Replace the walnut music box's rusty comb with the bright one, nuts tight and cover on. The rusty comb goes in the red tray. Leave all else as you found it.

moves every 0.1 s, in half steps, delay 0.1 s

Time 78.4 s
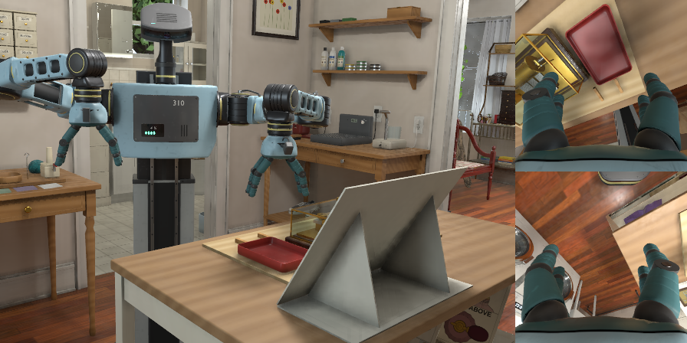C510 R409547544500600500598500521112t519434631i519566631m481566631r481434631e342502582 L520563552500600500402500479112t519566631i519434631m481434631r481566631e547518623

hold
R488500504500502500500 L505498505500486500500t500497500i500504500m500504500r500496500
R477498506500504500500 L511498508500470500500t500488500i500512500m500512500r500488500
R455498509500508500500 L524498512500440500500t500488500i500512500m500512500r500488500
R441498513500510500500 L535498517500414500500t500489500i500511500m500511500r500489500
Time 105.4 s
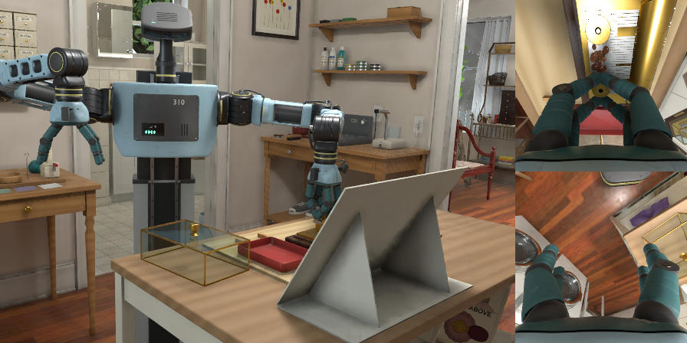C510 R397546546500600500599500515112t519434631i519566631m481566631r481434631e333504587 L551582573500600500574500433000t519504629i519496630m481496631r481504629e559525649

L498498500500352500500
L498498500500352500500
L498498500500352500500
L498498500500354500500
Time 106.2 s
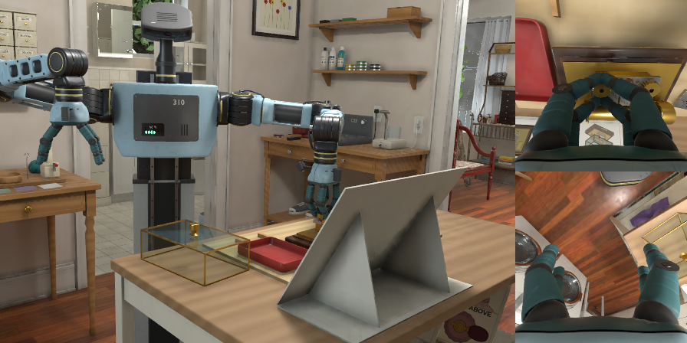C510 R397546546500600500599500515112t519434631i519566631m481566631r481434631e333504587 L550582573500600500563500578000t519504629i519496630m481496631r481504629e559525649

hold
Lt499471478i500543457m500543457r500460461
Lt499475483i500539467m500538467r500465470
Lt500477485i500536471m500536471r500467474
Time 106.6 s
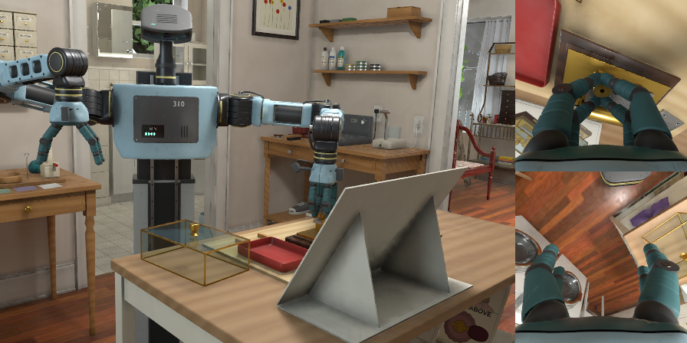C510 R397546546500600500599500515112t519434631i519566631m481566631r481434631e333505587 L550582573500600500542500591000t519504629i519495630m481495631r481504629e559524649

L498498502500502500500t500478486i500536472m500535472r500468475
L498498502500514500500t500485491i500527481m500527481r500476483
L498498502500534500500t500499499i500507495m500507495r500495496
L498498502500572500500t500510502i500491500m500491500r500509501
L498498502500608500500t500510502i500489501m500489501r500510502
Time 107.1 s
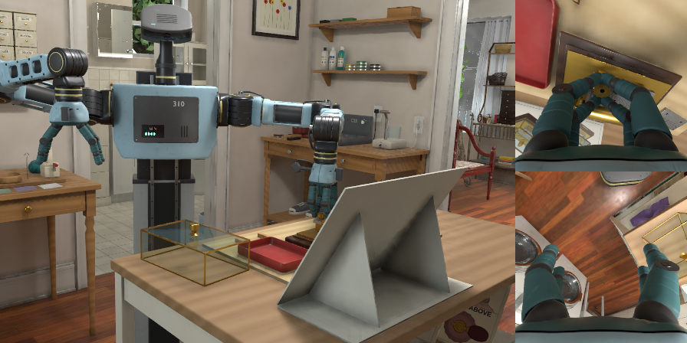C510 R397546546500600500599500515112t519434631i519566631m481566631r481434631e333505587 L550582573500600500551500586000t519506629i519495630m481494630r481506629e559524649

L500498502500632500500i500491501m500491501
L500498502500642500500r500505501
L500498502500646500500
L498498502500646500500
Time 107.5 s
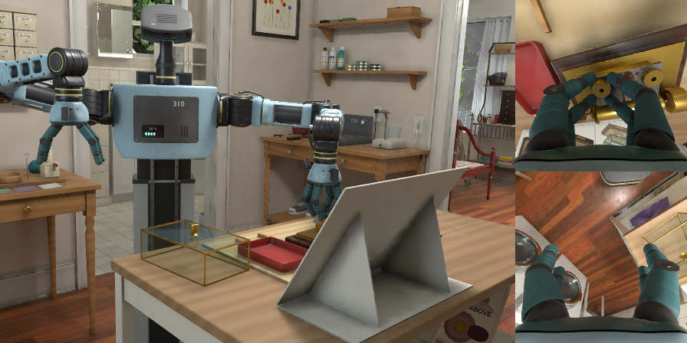C510 R397546546500600500599500515112t519434631i519566631m481566631r481434631e333505587 L551581573500600500594500533014t519515631i519485631m481485631r481515631e559524649

L498498502500646500500
L498498502500646500500
L498498502500648500500e500494498
L498498500498648500500
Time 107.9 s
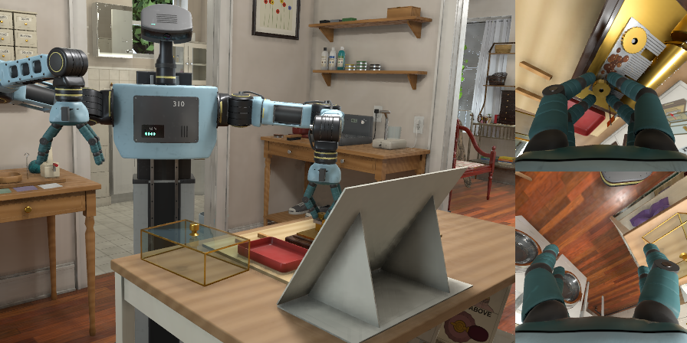C510 R397546546500600500599500515112t519434631i519566631m481566631r481434631e333505587 L551581573500600501593500463014t519515631i519485631m481485631r481515631e559525649

L498498500498648500500
L498500502498646500500
L498498502500646500500
L500498502500646500500
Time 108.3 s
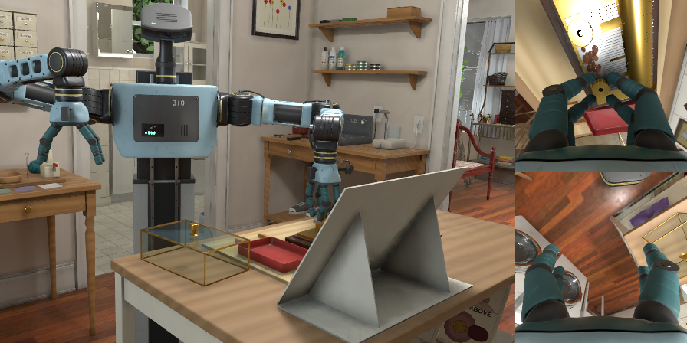C510 R397546546500600500599500515112t519434631i519566631m481566631r481434631e333505587 L550581573500600500537500407014t519515631i519485631m481485631r481515631e559524649

L500498502500648500500
L500498502500648500500
L498500502498648500500
L498500502498646500500e502492498
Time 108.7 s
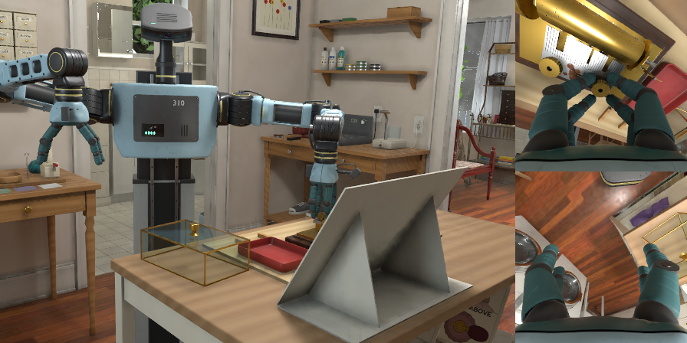C510 R397546546500600500599500515112t519434631i519566631m481566631r481434631e333505587 L551581573500600501458501409014t519515631i519485631m481485631r481515631e559524649

L498500502500646500500
L498498502500646500500
L498496502500646500500
L498498502500648500500
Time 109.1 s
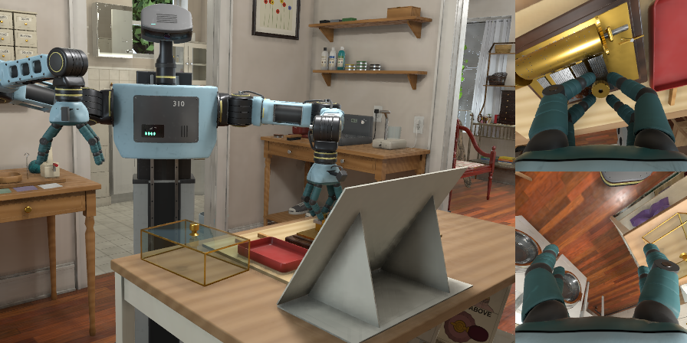C510 R397546546500600500599500515112t519434631i519566631m481566631r481434631e333505587 L551582573500600500405500468014t519515631i519485631m481485631r481515631e559524649

L498498502500648500500
L498500502500648500500
L498498502500646500500
L500498502500646500500
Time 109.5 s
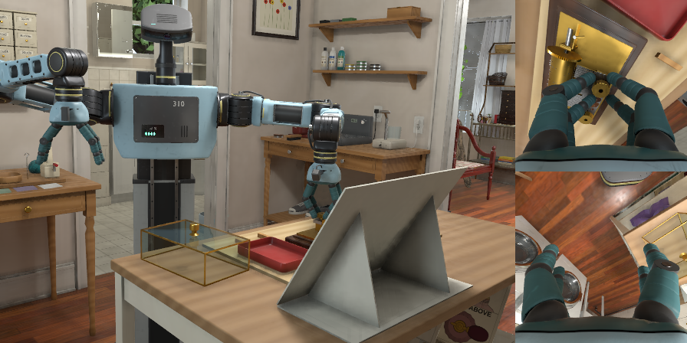C510 R397546546500600500599500515112t519434631i519566631m481566631r481434631e333505587 L550581573500600500412500548014t519515631i519485631m481485631r481515631e559524649

L500498500500646500500
L500498500500640500500
L498500500500602500500
L498500502500558500500
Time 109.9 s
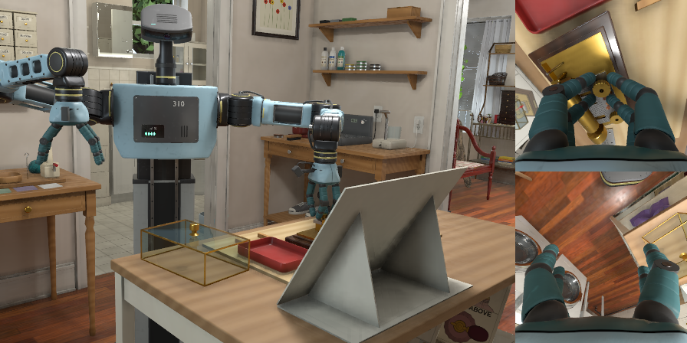C510 R397546546500600500599500515112t519434631i519566631m481566631r481434631e333505587 L551581573500600500473500596014t519515631i519485631m481485631r481515631e559524649

hold
hold
hold
hold
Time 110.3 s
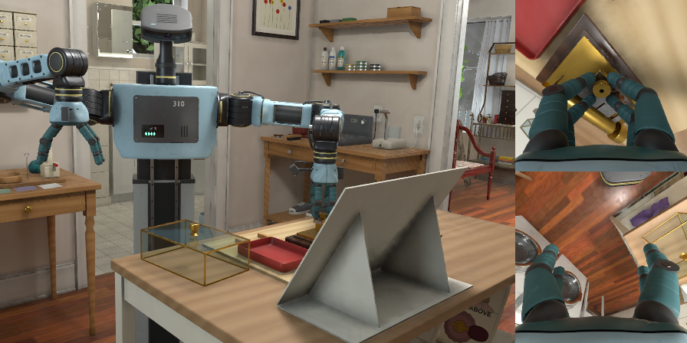C510 R397546546500600500599500515112t519434631i519566631m481566631r481434631e333505587 L551582573500600500498500600014t519515631i519485631m481485631r481515631e559524649

Lt500494500i500505500m500505500r500495500
hold
Lt500494500m500505500r500495500
Lt500494500i500505500m500505500r500495500
Lt500494500i500505500m500505500r500495500
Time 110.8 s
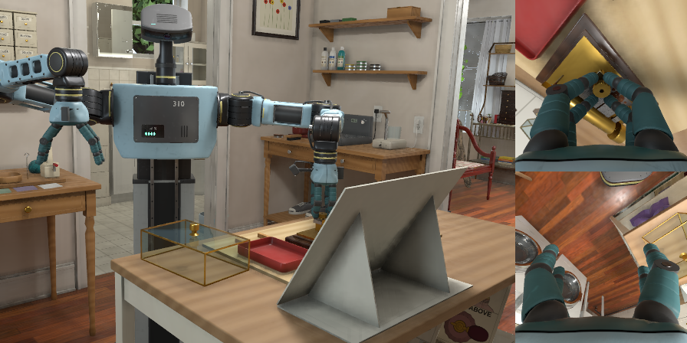C510 R397546546500600500599500515112t519434631i519566631m481566631r481434631e333505587 L551582573500600500498500600004t519510631i519489631m481489631r481511631e559524649

Li500505500m500505500r500495500
L498498502500492500500t500498499i500502499m500502499r500498499
L498498502500478500500t500485492i500521489m500521489r500479489e500494498
L498498502500448500500t500477486i500533478m500532478r500468478
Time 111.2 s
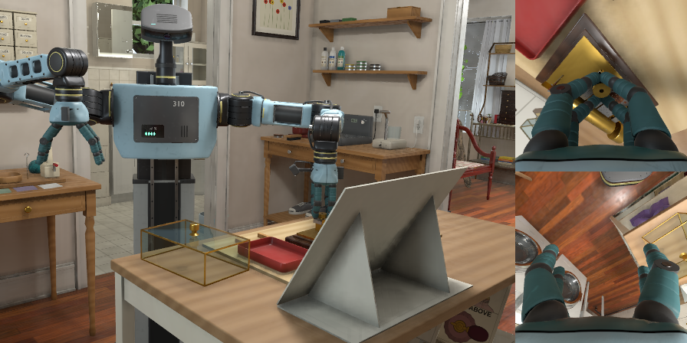C510 R397546546500600500599500515112t519434631i519566631m481566631r481434631e333505587 L551581573500600500497500600000t519505632i519492632m481493631r481507631e559524649

L498498502500410500500t499480488i500529481m500528481r500472481
L498498502500380500500t499477486i500533477m500530478r500470478
L498498502500362500500t499474482i500536471m500534472r500466472
L498498502500356500500t500472479i500540466m500538467r500463467
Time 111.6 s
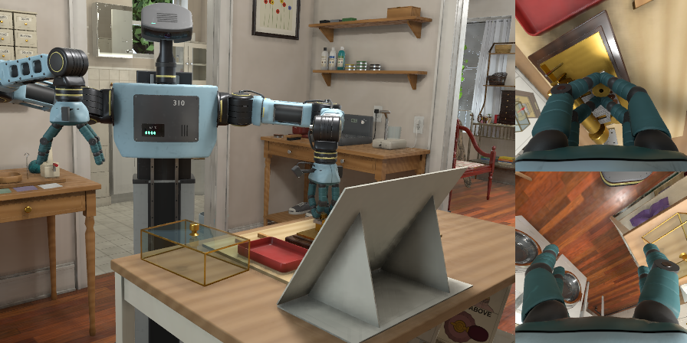C510 R397546546500600500599500515112t519434631i519566631m481566631r481434631e333505587 L551581573500600500450500587000t519504631i519494631m481496630r481504630e559524649

L498498502500354500500t500469476i500542460m500540461r500461462
L498498500500352500500t500467473i500545454m500543455r500459457e500498500
L498498500500352498500
L498498500500352498500
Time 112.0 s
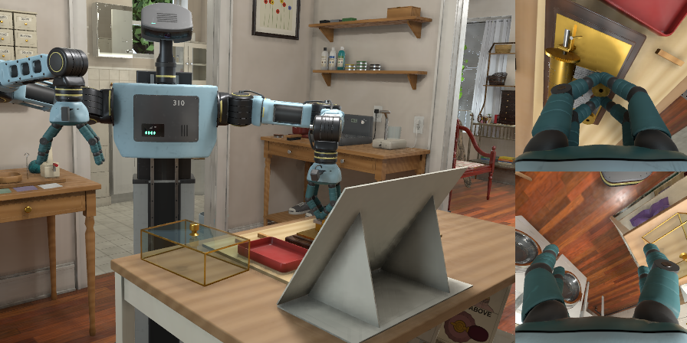C510 R397546546500600500599500515112t519434631i519566631m481566631r481434631e333505587 L551581573500600501406500534000t519503630i519494631m481496630r481503629e559524649

L498498502500352498500t499468473
L498498502498354500500
L498498502498354500500r500458456
L498498502500354500500e500498500
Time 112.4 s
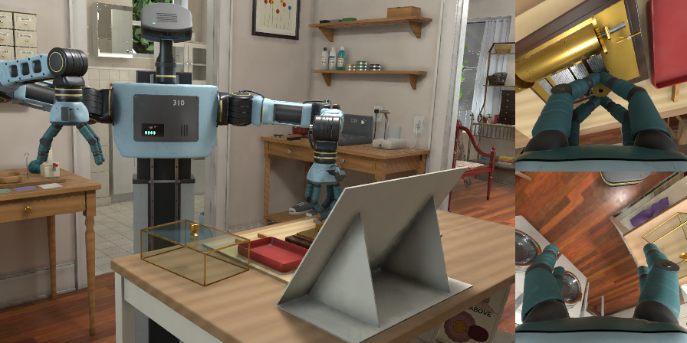C510 R397546546500600500599500515112t519434631i519566631m481566631r481434631e333505587 L551581573500600501411500454000t519503630i519494631m481495631r481503629e559524649

L498498502500352500500m500544454
L498498502500352500500t499467473
L498500502500352498500t499468473m500545453
L498500502500352498500
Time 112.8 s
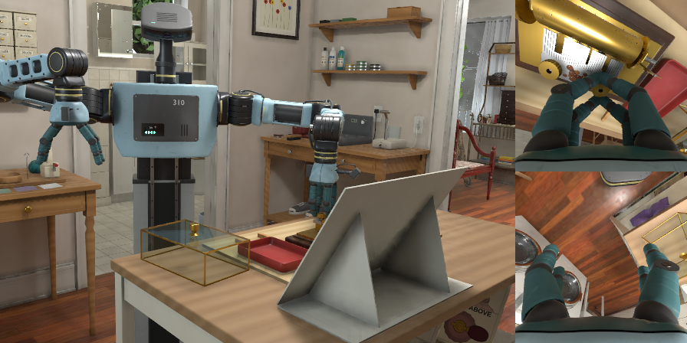C510 R397546546500600500599500515112t519434631i519566631m481566631r481434631e333504587 L551581573500600500482500402000t519503630i519494631m481494631r481503629e559524650

L498498502500352500500m500543454r500461458
L498498502500354500500r500461459e500498498
L498498502500354500500r500462460
L498498502500354500500
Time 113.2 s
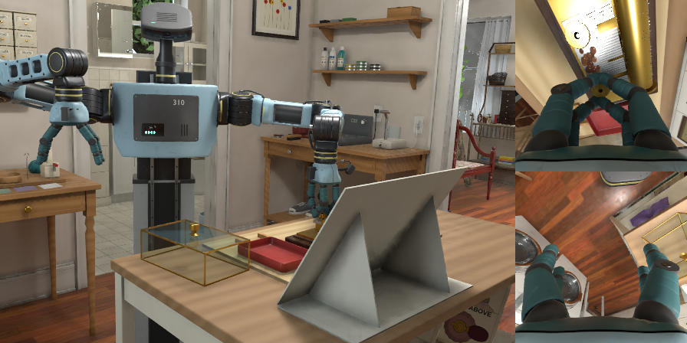C510 R397546546500600500599500515112t519434631i519566631m481566631r481434631e333504587 L551581573500600500559500419000t519503630i519494631m481494631r481500627e559524649

L498498502500352500500t500468474m500545452
L498498502500352500500r500462461
L498498502500352500500
L498500502500352500500e501494496
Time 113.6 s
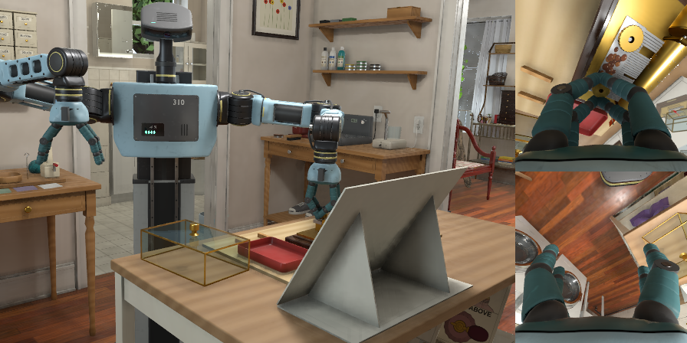C510 R397546546500600500599500515112t519434631i519566631m481566631r481434631e333504587 L551581573500600500597500478000t519503630i519494631m481493632r481499627e559524649

L498500502500354500500
L500498502500354500500m500547451
L500498502500354500500
L500500502500376500500
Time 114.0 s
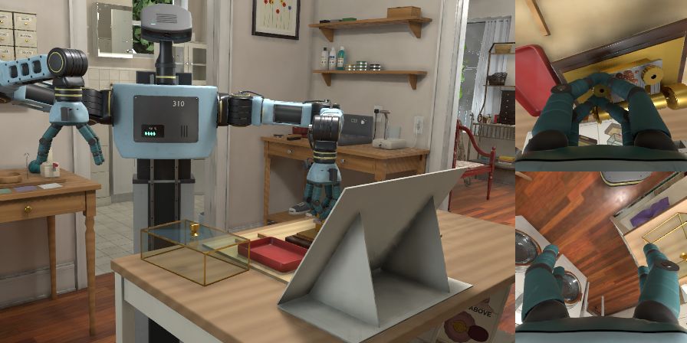C510 R397546546500600500599500515112t519434631i519566631m481566631r481434631e333505587 L550581573500600500583500555000t519503630i519494631m481492632r481499627e559524649

L498500502500420500500
hold
hold
hold
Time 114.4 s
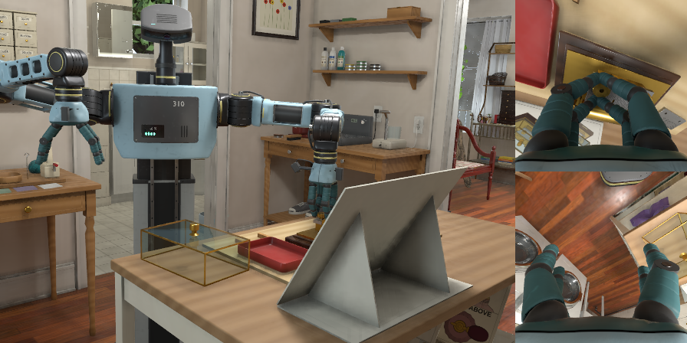C510 R397546546500600500599500515112t519434631i519566631m481566631r481434631e333505587 L551581573500600501543499590000t519503630i519494631m481492632r481499627e559524649

hold
L499498504498502500500i500545455m500547452r500463462
L499498504498508500500t499477483i500537469m500539467r500472476
L499498504500520500500t499496496i500514491m500516489r500494496
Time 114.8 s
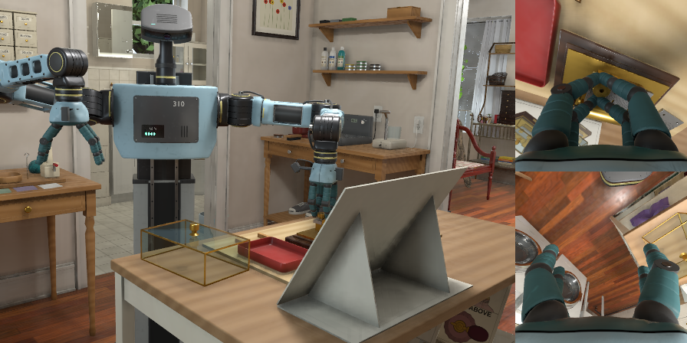C510 R397546546500600500599500515112t519434631i519566631m481566631r481434631e333505587 L551581573500600500542500591000t519503630i519494631m481492632r481499627e559524649

L498498502500536500500t499511501i500493500m500495498r500514504
L498498502500570500500t500512502i500490501m500493499r500516505
L501498504500604500500r500515504
L501498504500630500500t500505501r500512503
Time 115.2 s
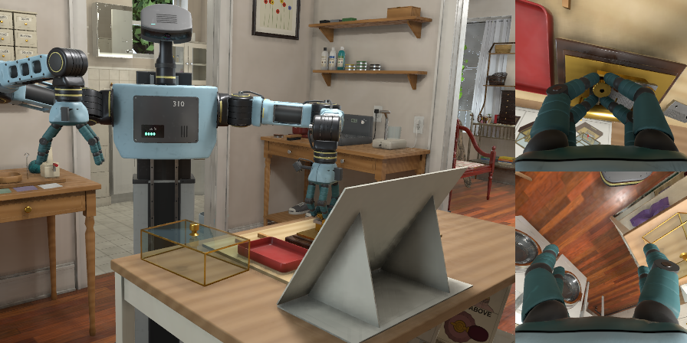C510 R397546546500600500599500515112t519434631i519566631m481566631r481434631e333505587 L550581573500600500563500578009t519513631i519488631m481487631r481509630e559524649

L500498502500642500500i500498500r500505501
L498498500500646500500r500501500
L498498500500646500500
L498498500500646500500e499494496
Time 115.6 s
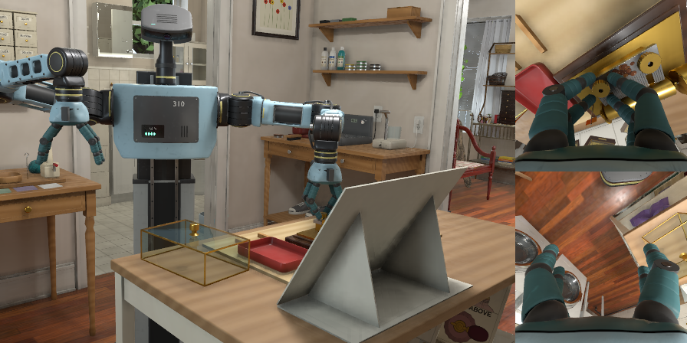C510 R397546546500600500599500515112t519434631i519566631m481566631r481434631e333505587 L551581573500600500600500502015t519516631i519485631m481484631r481516631e559525649

L498498502500646500500
L498498502500648500500
L498500502500648500500
L498500502500646500500
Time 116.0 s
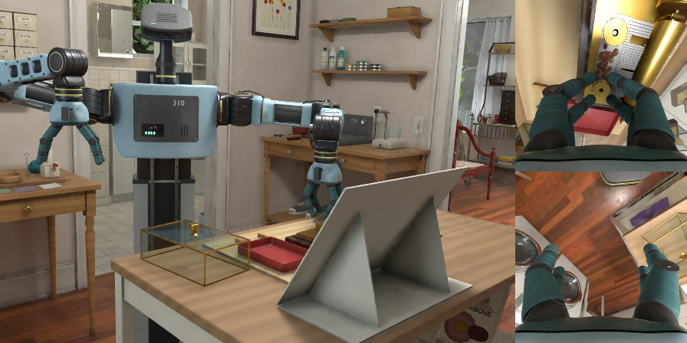C510 R397546546500600500599500515112t519434631i519566631m481566631r481434631e333505587 L551581573500600500577500436015t519516631i519485631m481484631r481516631e559524649

L498500502500646500500
L498498502498646500500
L498498502498646500500
L500498502500646500500
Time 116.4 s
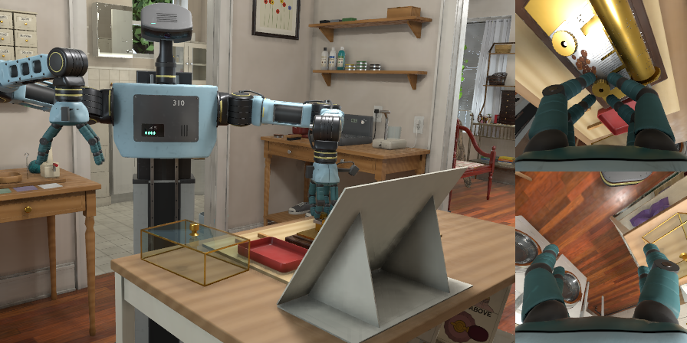C510 R397546546500600500599500515112t519434631i519566631m481566631r481434631e333505587 L550581573500600500507500400015t519516631i519485631m481484631r481516631e559524649

L500498502500648500500e500496498
L498498502500648500500
L498498502500648500500
L498500502500646500500
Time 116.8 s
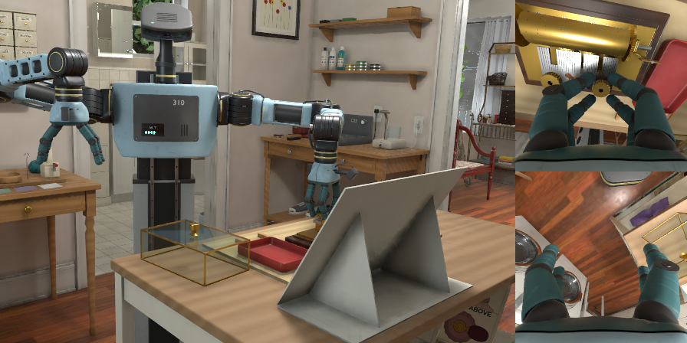C510 R397546546500600500599500515112t519434631i519566631m481566631r481434631e333505587 L551581573500600501432500427015t519516631i519485631m481484631r481516631e559524649

L498498502500646500500
L498498500500646500500
L498498502500646500500
L498500502500646502500
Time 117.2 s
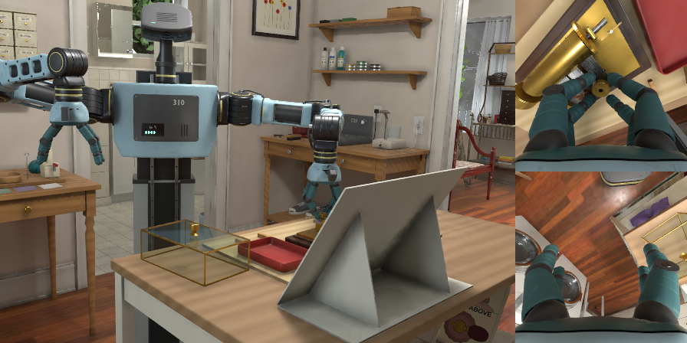C510 R397546546500600500599500515112t519434631i519566631m481566631r481434631e333505587 L551581573501600501400501499015t519516631i519485631m481484631r481516631e559524649

L500498502500646502500e502492498
L500498502500646502500
L500498500500648500500
L498498502500648500500
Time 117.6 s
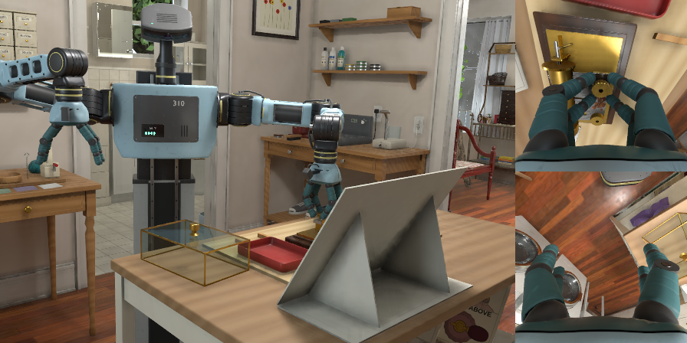C510 R397546546500600500599500515112t519434631i519566631m481566631r481434631e333505587 L551581573500600500430500572015t519516631i519485631m481484631r481516631e559524649

L498498502500640500500
L498498502500602500500
hold
hold
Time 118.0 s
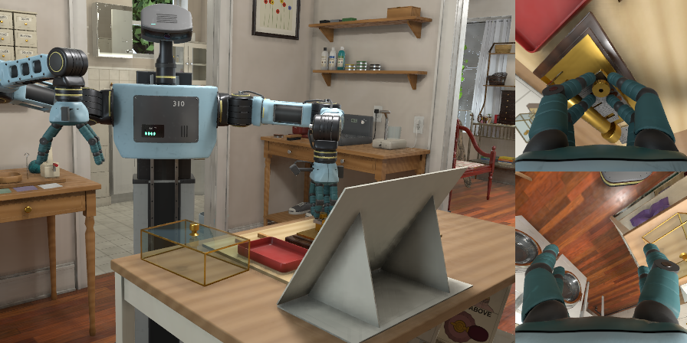C510 R397546546500600500599500515112t519434631i519566631m481566631r481434631e333505587 L551581573500600500496500600015t519516631i519485631m481484631r481516631e559524649

hold
hold
hold
Lt500494500i500505500m500505500r500495500
hold
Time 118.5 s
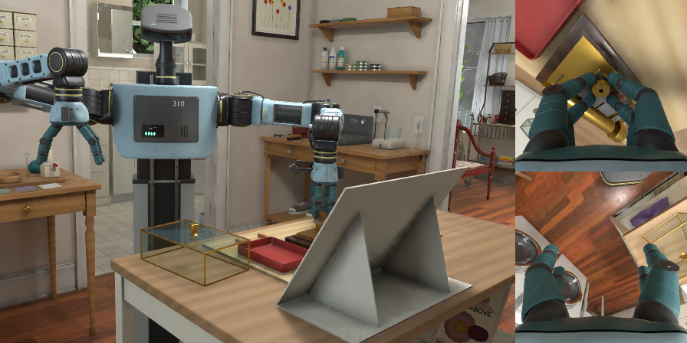C510 R397546546500600500599500515112t519434631i519566631m481566631r481434631e333505587 L551581573500600500498500600013t519515631i519486631m481485631r481515631e559524649

Lt500494500m500505500r500495500
Lt500494500i500505500m500505500r500495500
Lt500494500i500505500m500505500r500495500
Li500505500m500505500r500495500
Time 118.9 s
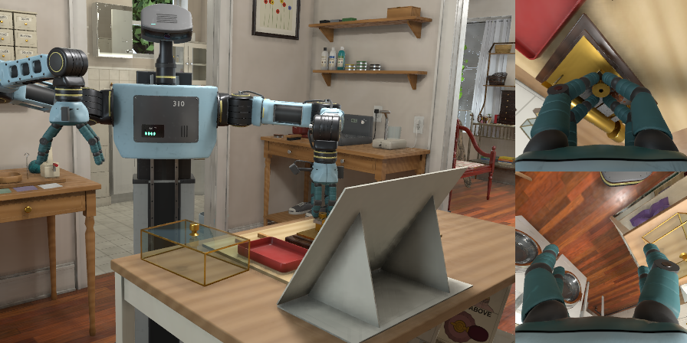C510 R397546546500600500599500515112t519434631i519566631m481566631r481434631e333505587 L551581573500600500498500600001t519508632i519491631m481491631r481509631e559524649

L498500500500492500500i500501500m500501500r500499500
L500500500500478500500t500484491i500522488m500522488r500479488
L498500500500448500500t500474483i500536474m500536474r500465474
L498498500500410500500t500473482i500537471m500537471r500464472
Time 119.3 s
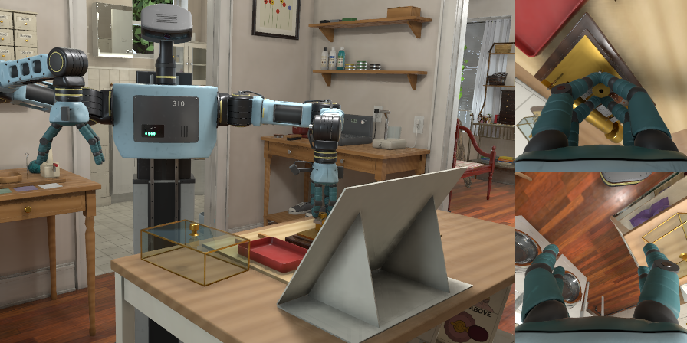C510 R397546546500600500599500515112t519434631i519566631m481566631r481434631e333505587 L551581573500600501492500600000t519504631i519494631m481495631r481505630e559524649

L498498502498380500500
L498498502498362500500t500472480i500540466m500537467r500464469
L498498502498356500500t499469476i500542460m500541461r500461463
L498498500500354500500t499467472i500545454m500543455r500458457e499496496
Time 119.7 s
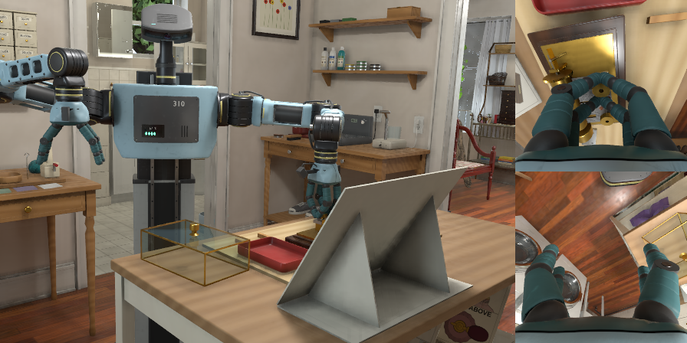C510 R397546546500600500599500515112t519434631i519566631m481566631r481434631e333505587 L551581573500600500434500575000t519504630i519495631m481496630r481503629e559524649

L498498500500352500500
L498498500500352500500t500467473
L498498500500352500500m500544454
L498498500500354498500r500461459
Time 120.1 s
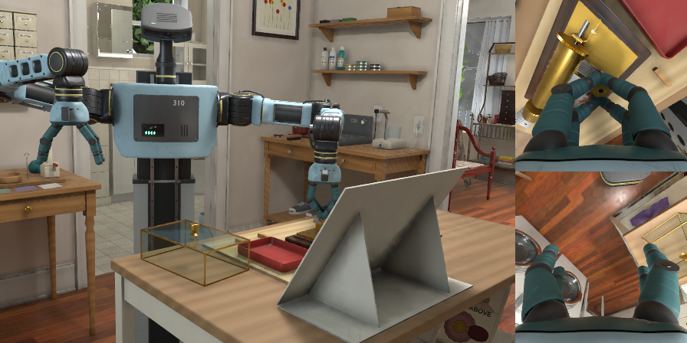C510 R397546547500600500599500515112t519434631i519566631m481566631r481434631e333505587 L551581573500600500400500503000t519503630i519494631m481495631r481501628e559524649

L498498500500354498500
L500498500500354498500m500544453
L500498502500352500500
L500498502500352500500e500498500
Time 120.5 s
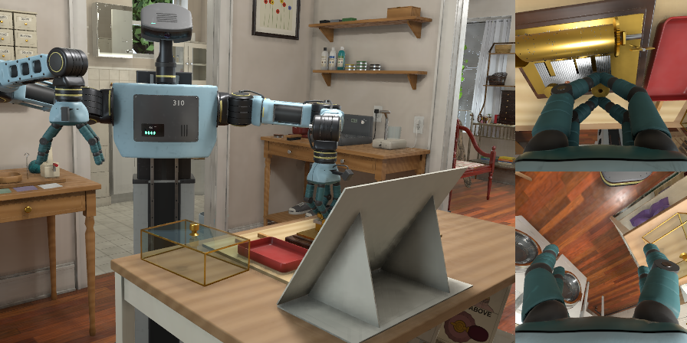C510 R397546546500600500599500515112t519434631i519566631m481566631r481434631e333505587 L550581573500600500428500430000t519503630i519494631m481494631r481500628e559524649

L500498502500352500500r500462460
L498498502500352500500
L498498502500352500500m500546452r500462461
L498498502500354500500
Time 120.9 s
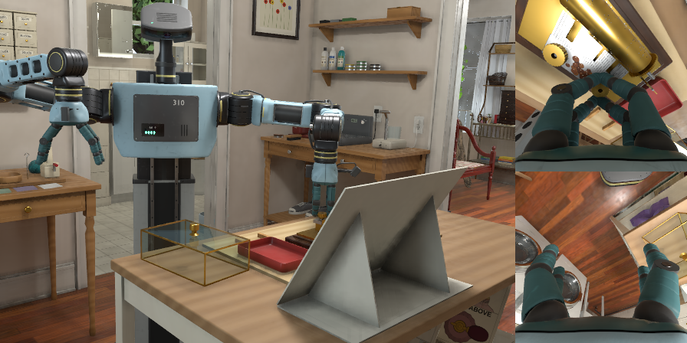C510 R397546546500600500599500515112t519434631i519566631m481566631r481434631e333505587 L551581573500600500512500401000t519503630i519494631m481493632r481500627e559524649

L498498502500354500500
L498498502500354500500m500547451e500498498
L498500502500352500500
L498500502500352500500
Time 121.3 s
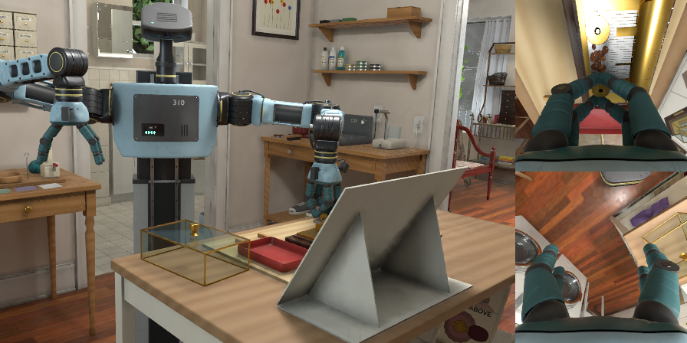C510 R397546546500600500599500515112t519434631i519566631m481566631r481434631e333505587 L551581573500600500574500433000t519503630i519494631m481493632r481500627e559525649

L498500500500352500500
L498498500500354500500
L498498500500354500500
L498498500500354500500e499498496
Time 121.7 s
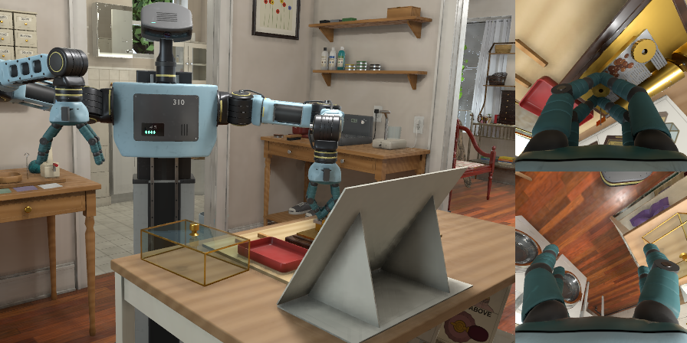C510 R397546547500600500599500515112t519434631i519566631m481566631r481434631e333504587 L551581573500600500598500518000t519503630i519494631m481493632r481500627e559525649

L498500500500352500500
L498498500500352500500
L498500502500376500500
L498500502500420500500
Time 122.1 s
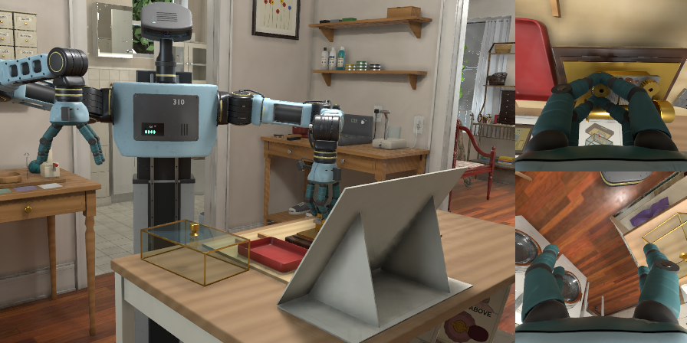C510 R397546546500600500599500515112t519434631i519566631m481566631r481434631e333504587 L551581573500600500563500578000t519503630i519494631m481493632r481500627e559524649

hold
hold
hold
hold
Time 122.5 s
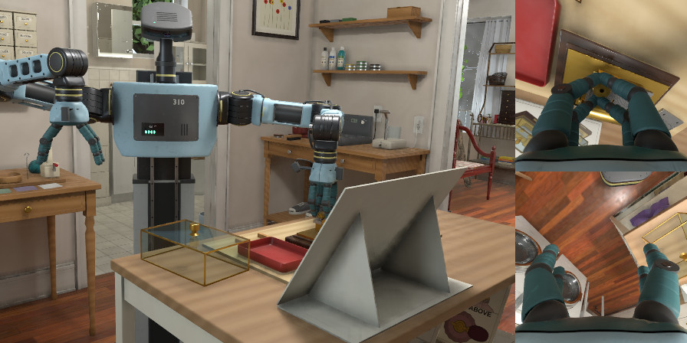C510 R397546546500600500599500515112t519434631i519566631m481566631r481434631e333504587 L551581573500600500542500591000t519503630i519494631m481493632r481500627e559525649

L498498502500504500500t499468474i500544455m500546452r500463462
L498498502500508500500t499477483i500536470m500539467r500471476
L498498502500520500500t500496495i500513491m500515489r500494495
L498498502500536500500t500511501i500493500m500495499r500513504
L500498502500570500500t500511502i500490501m500493499r500515504
